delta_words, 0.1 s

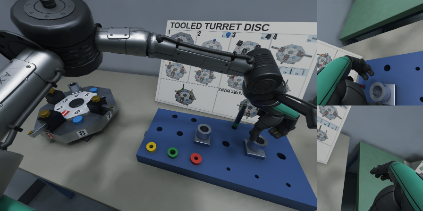R 473 81 86, -1 100 0, 67 0 74, 96, tips 15 -12 123, 21 106 124, 4 106 125, -13 107 122, -28 104 102. L 277 310 228, -1 100 0, -98 -1 -22, 54, tips 15 -13 124, 24 -81 125, 6 -81 125, -10 -40 66, -22 -39 60. Base. Head 17 32. Camera 387, -3 64 77, 100 4 0

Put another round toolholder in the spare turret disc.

R right 0 L left 1 down 16 away 2 tipaway 0 open 1t500500500i500500500r500500500l500500500
